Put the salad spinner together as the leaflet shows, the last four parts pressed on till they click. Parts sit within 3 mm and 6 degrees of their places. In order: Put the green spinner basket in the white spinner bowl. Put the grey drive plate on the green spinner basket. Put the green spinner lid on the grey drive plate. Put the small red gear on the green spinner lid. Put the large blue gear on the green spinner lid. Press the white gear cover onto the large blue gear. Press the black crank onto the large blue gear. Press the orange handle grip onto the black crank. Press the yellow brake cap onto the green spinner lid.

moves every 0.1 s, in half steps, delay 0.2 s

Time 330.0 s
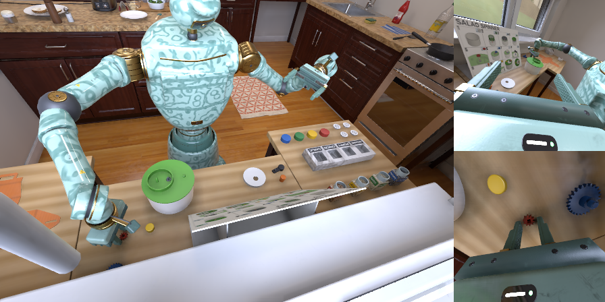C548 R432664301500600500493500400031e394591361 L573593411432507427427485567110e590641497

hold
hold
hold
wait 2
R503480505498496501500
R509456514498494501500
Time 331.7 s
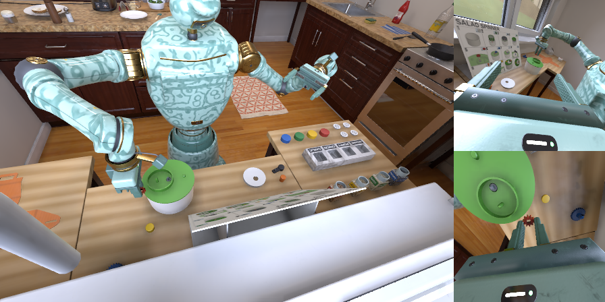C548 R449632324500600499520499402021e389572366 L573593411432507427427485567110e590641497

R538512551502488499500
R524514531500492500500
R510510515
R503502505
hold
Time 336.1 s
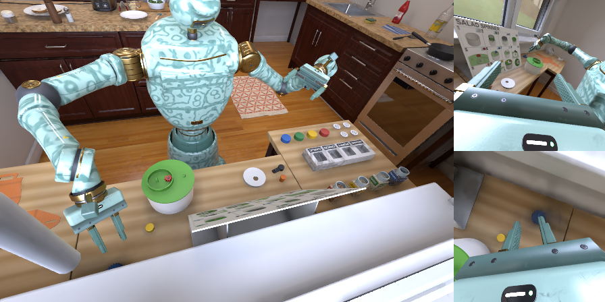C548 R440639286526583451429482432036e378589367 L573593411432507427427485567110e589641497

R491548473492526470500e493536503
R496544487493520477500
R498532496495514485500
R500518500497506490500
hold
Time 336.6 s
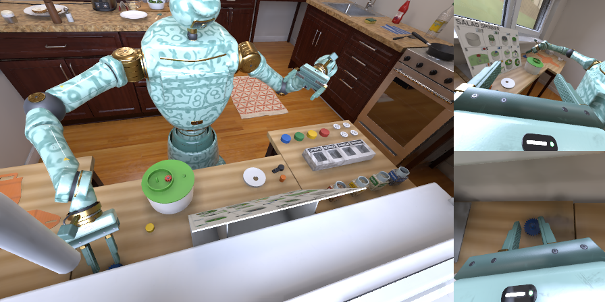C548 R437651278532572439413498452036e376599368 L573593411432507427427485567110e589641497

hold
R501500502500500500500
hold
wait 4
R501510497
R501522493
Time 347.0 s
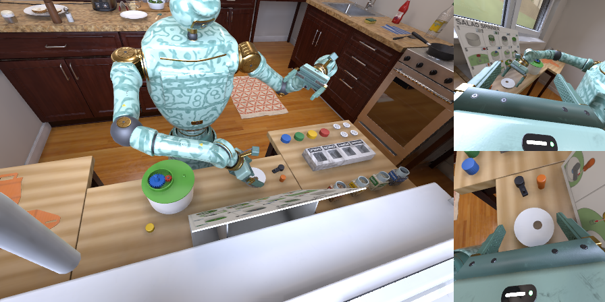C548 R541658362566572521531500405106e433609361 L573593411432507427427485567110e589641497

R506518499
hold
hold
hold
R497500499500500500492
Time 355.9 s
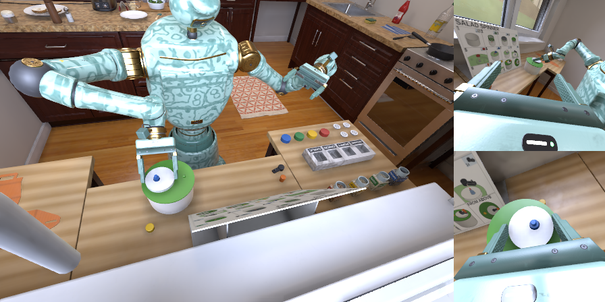C548 R458638335514568428402500482087e384574367 L573593411432507427427486567110e589640497

R501504502
R501502502
hold
hold
R503502501502498499510
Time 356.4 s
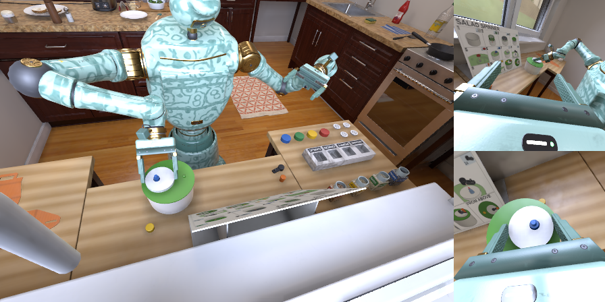C548 R458638335513569429402500482087e383574367 L573593411432507427427485567110e589641497

hold
R500498500 L499502498
R498482501 L498516492503500496500
R494466496500498500500 L497534479506498490500
R470460479501492502500 L494556465512498483500
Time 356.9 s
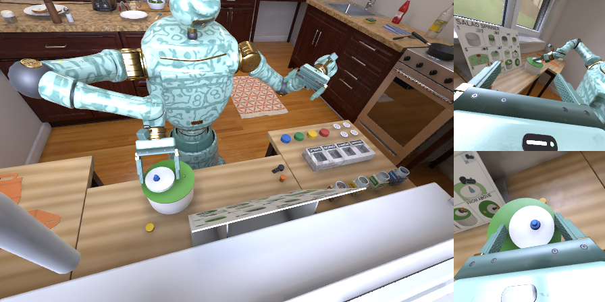C548 R459638335514570430402501481097e383574367 L573593410432507427427486567110e589641497

R443464461501488502500 L493574452515496480500
R424470448500488500500 L492588446518496478500
R419474443500488500500e416524561 L494590445520496477460
R419476442501488502500 L495594444521494474460
R421476443501486502500 L495592444519494475460
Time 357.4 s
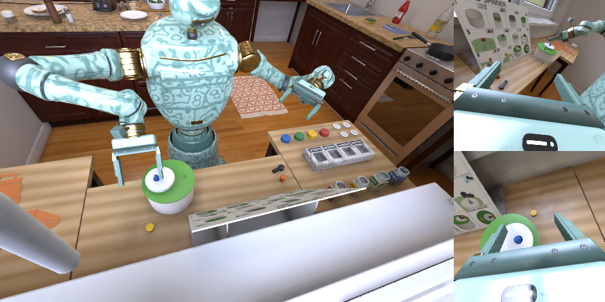C548 R446629326519570431404500473097e368576376 L572612399436527428423490563110e592637498

R419476443500488500500 L495592443520494477464
R422476444500488500500 L495592443522492476500
R432480451500488500500 L495592444522492476500e529468455
R442482459498490501500 L497590448520492477500e520486444
R457486472499494503500 L500580453519492480500e510502442
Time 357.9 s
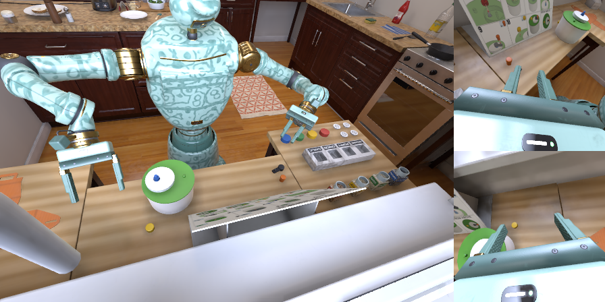C548 R426623311527571435408501462097e353583390 L570636384448553433419495558034e599627492

R473490482501496502500 L500566462516492483500
R488496493500498500500 L499548476512494488500
L500530487507496492500
L499514494
L499504498501500497500
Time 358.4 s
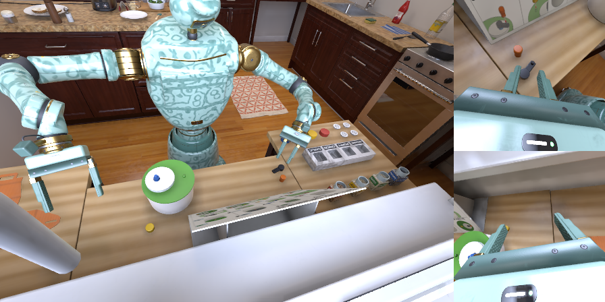C548 R418620305530571436410500457097e351585393 L569655375461569439416499554034e601628479

hold
hold
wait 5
L501508493
L500518487501498502500
L498522487
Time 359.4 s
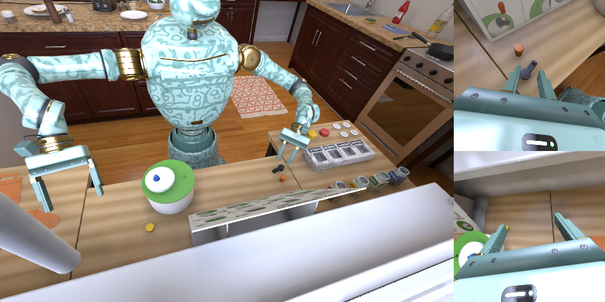C548 R418620305530571436409500458097e351585393 L569656374462570440416500554034e601628478

L498520492
L498512496
hold
L500500500
L500500500500500500466
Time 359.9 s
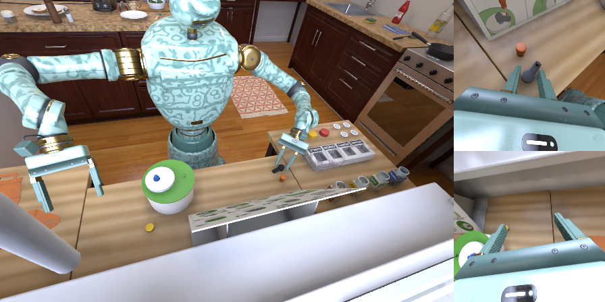C548 R418620305530571436409500458097e351585393 L569660371462570440415499553034e600632475

hold
hold
hold
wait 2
L493480499500502500500
L480462496500504500500
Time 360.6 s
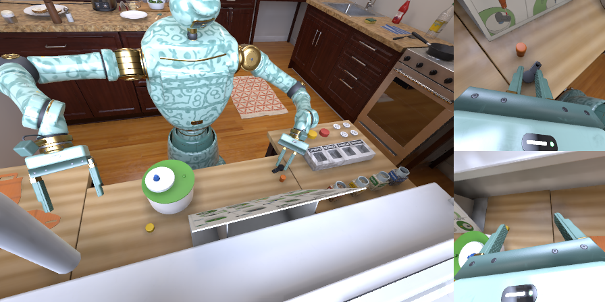C548 R418620305530571436409500458097e351585393 L569661371462570440415499553024e600632475

L448456485500504500500
L418460473500504500500
L401464466500506500500
L396464464498506501500
L394466465498506501500
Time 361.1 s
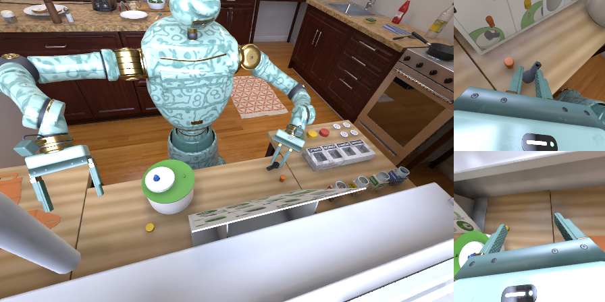C548 R418620305530571436409500458097e351585393 L559653368461571441417499555024e599632468

L394466465500506500500e461516406
L396466464500506500500
L396466464498506501500
L396466464498506501500
L397466465500506500500
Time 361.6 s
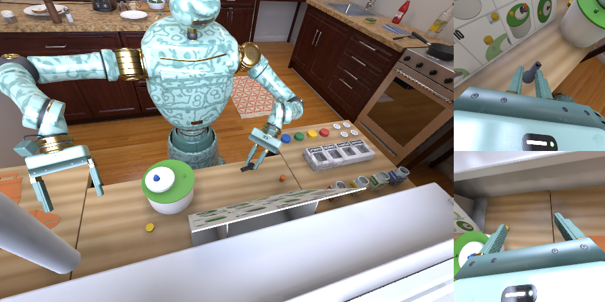C548 R418620305530571436409500458097e351585393 L531644358457570443420499560024e591636444

L395466466500508500500
L394466465
L396466464498506501500e438466421
L397466465498506501500e443452428
L397466465500506500500e437446433
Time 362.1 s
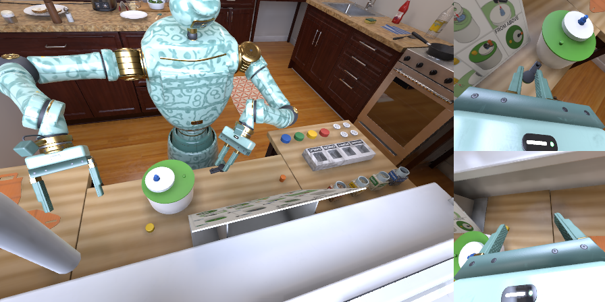C548 R418620305530571436409500458097e351585393 L503636348454571446423499564024e575632420

L396466464500506500500e431442440
L397468465498506501500e428446448
L398470467498506501500
L402482476499506503500
L412494487499506503500e435472476
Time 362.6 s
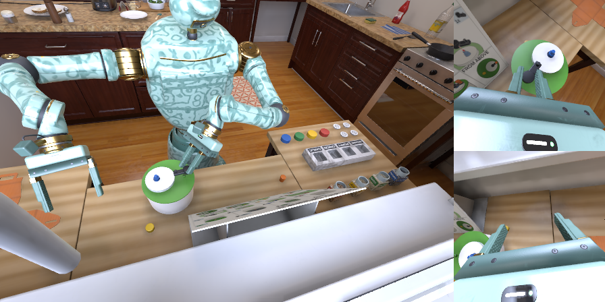C548 R418620305530571436409500458097e351585393 L476627338452571448427500568024e557617403

L437502495e457478485
L462502499
L483502502
L494500501
hold
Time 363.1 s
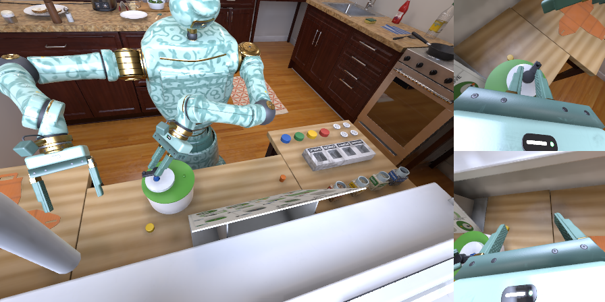C548 R418620305530571436409500458097e351585393 L456626335450570450429500571024e542611397

hold
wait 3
L503498501
hold
L501498502
hold
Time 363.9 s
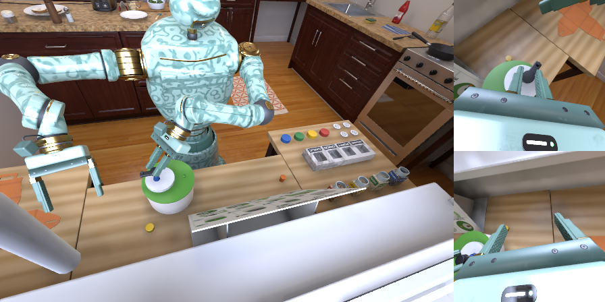C548 R418620305530571436409500458097e351585393 L455626335449570450429500571024e542611397

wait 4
L499502498502502499500
L497506495
L496508497
L498510501
L500510500
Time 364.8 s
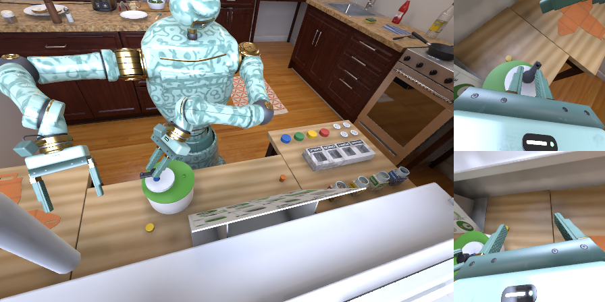C548 R418620305530571436409500458097e351585393 L455627334449571451430499572024e541611397

L500512500
L501514502
L501516502499500498500
hold
L500502500500500500500
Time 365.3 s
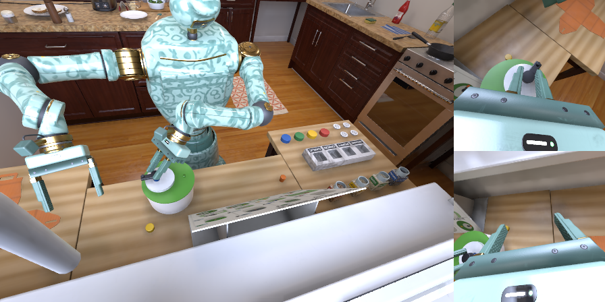C548 R418620305530571436409500458097e351585393 L455630334449571451430500571024e541613397

hold
hold
L498508501
L497516499
L497522499
L496528497
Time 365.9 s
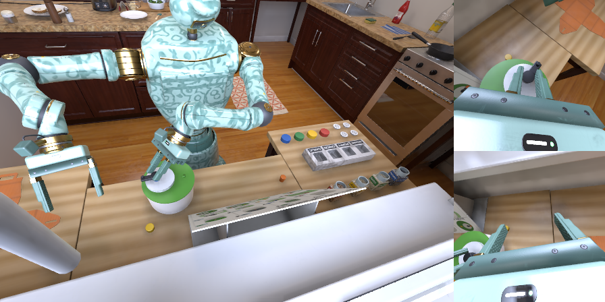C548 R418620305530571436409500458097e351585393 L455630334449570450430500572024e541614397

L496530497
L496528497
L499518498
L500508500
L500506500
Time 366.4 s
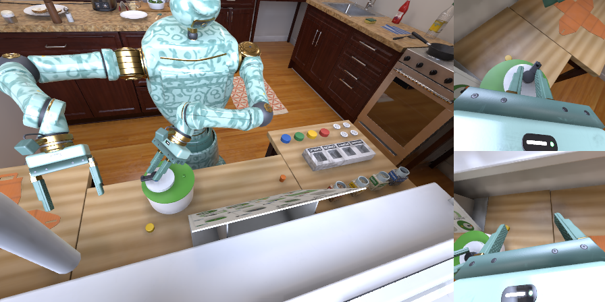C548 R418620306530570436409500458097e351585393 L455630334448569449430501572024e541615398

hold
hold
hold
hold
L498512501
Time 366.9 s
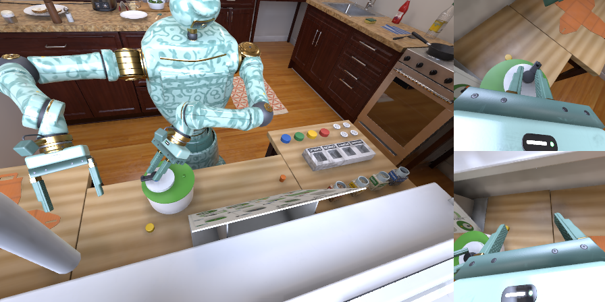C548 R418620305530571436409500458097e351585393 L455630334449570450430500572024e541614397

L497518499
L496524497
L496532497
hold
hold
L498518496
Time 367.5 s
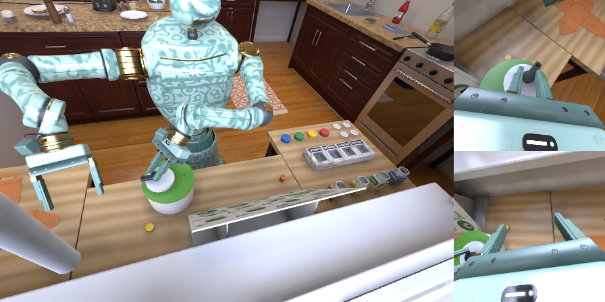C548 R418620306530570436409500458097e351585393 L455630334448568449430501572024e541614398

L499506498
L500504500
hold
hold
L498504501502500499510
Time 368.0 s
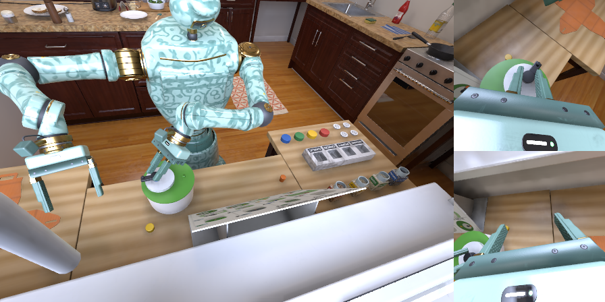C548 R418620305530571436409500458097e351585393 L455631334449570450430500572024e541614397

L498504501502500499508
hold
hold
L504490503
L506474504500498500500
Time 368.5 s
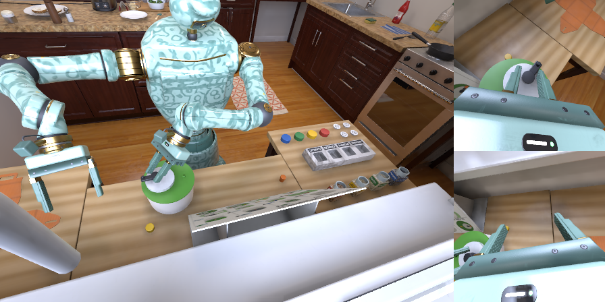C548 R418620305530571436409500458097e351585393 L454631334449570450430500572032e541614397

L530472508500494500500
L565492515500490500500
L594512524500486500500e579524526
L605522525500484500500
L606524527500484500500
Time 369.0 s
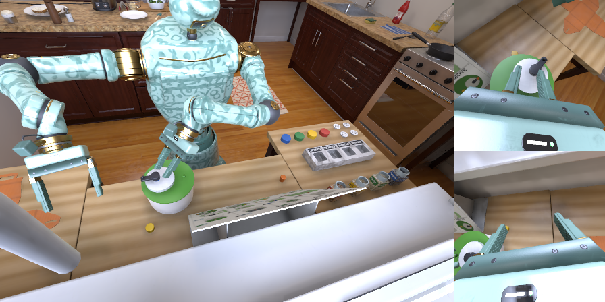C548 R418620305530571436409500458097e351585393 L464628336452570448426500568032e547612398

L605526525500486500500
L605526525500486500508
L608524526500484500500
L609524527502484499500
L606524527502484499500
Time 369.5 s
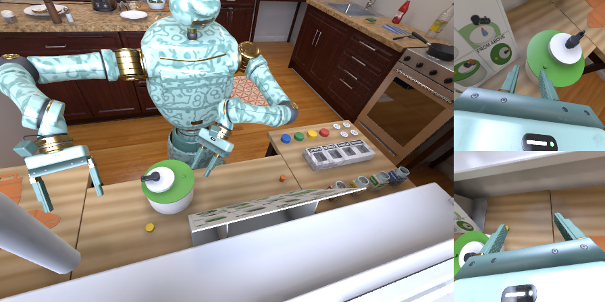C548 R418620305530571436409500458097e351585393 L492634342459570441418500557040e570619409

L606526527500484500500
L606526527500484500500
L608526526500484500500
L605524525500484500500
L606526527500484500500
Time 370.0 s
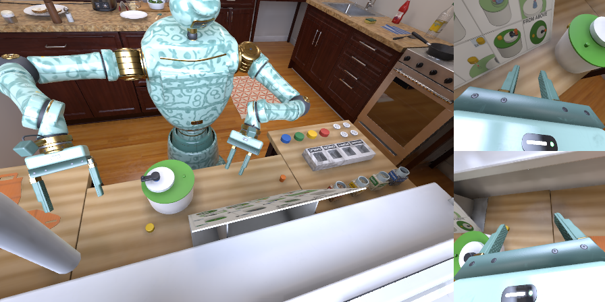C548 R418620305530571436409500458097e351585393 L520641349468570436410500544040e588623428

L606524527500486500500
L605524525500486500500
L605524525502484499500
L599524526501484497500
L588522522499486498500
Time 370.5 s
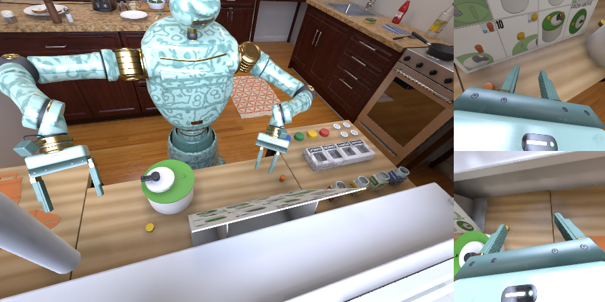C548 R418620305530571436409500458097e351585393 L548647356477570432405499531040e600623450

L569522518500490500500
L541518511500492500500
L520514506
hold
hold
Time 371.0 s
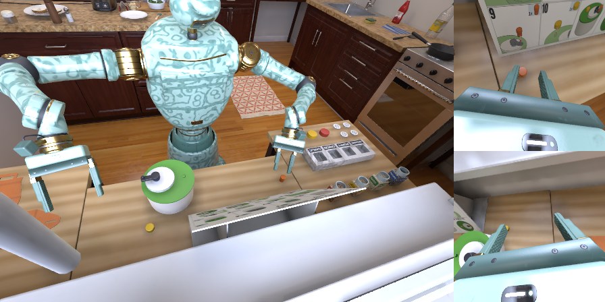C548 R418620305530571436409500458097e351585393 L566653361485570430402500522040e604619464

L500500500
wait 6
L505500493
L511504486
L510514484
L503522488
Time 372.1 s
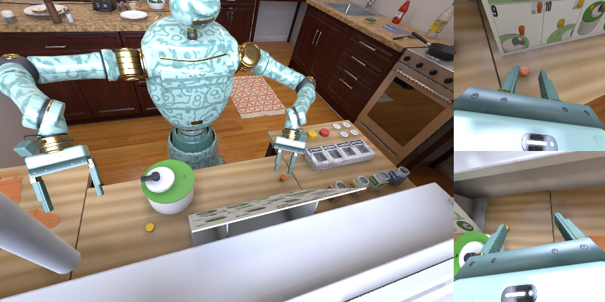C548 R418620305530571436409500458097e351585393 L567654360485570430402500521040e604620464

L498522492
L497516495
L499508498
hold
hold
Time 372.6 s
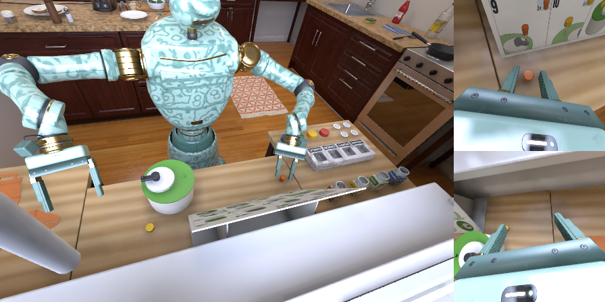C548 R418620305530571436409500458097e351585393 L568659357485570430402500522040e603622462

L500500500500500500491
hold
hold
L499500503
L499500503498500501469
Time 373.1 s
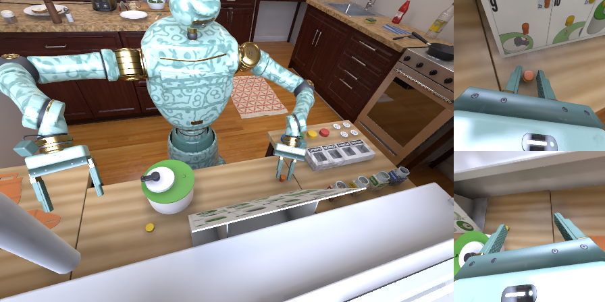C548 R418620305530571436409500458097e351585393 L568659357485570430402500522031e603623462

hold
hold
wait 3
L491482500500502500500
L480460501500506500500
L468434502502510499500
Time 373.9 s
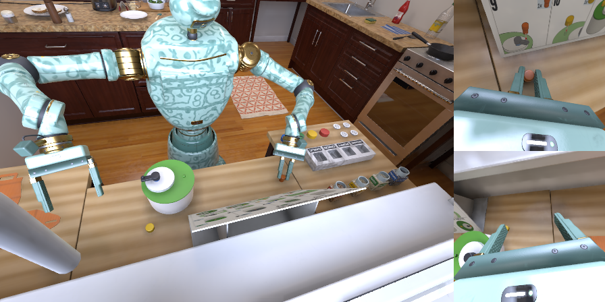C548 R418620305530571436409500458097e351585393 L568659357485570430402500522020e603623463

L454418502500514500500
L439414498500516500500
L427420495500518500500
L415432490500520500500
L406448485500518500500
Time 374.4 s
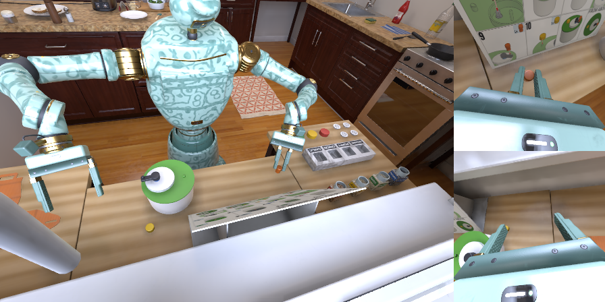C548 R418620305530571436409500458097e351585393 L558643357478570432405500531020e603618457

L398464482500518500500
L393478481500518500500
L392484479500516500500
L391486477498516501500
L392486479498516501500
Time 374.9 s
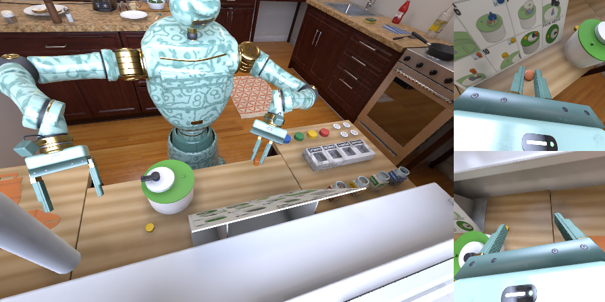C548 R418620305530571436409500458097e351585393 L533630352467570437411500546020e597617437

L392486479500516500500
L392486479500516500500
L392486479498516501500
L395486480498516501500
L395486480500516500500
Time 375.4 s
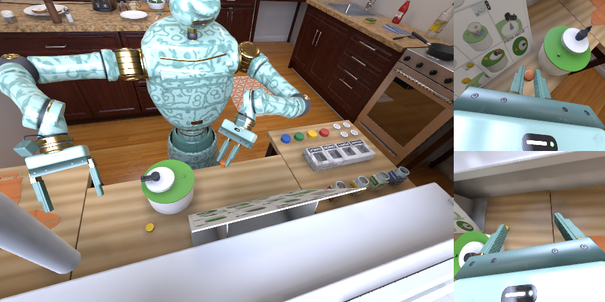C548 R418620305530571436409500458097e351585393 L504627346458570442419500559020e581615417

L394486478501516502500
L392486479499516503500
L393486481498516501500
L395486480498516501500
L404488480498514501500
